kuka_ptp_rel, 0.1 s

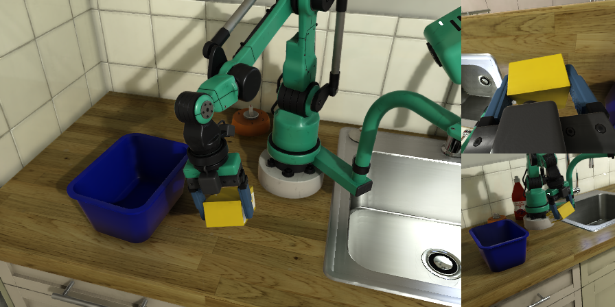R joints -22 8 115 12 96 -24, 257 144 144, -17 16 -97, 71 -66 -23, 60. Camera 504 546 587, -44 -69 -58, -84 53 0

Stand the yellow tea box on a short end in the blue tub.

PTP_REL {A1 3.81, A2 -1.52, A3 -2.44, A4 2.66, A5 -2.14, A6 -3.67}
GRIP(59.0)
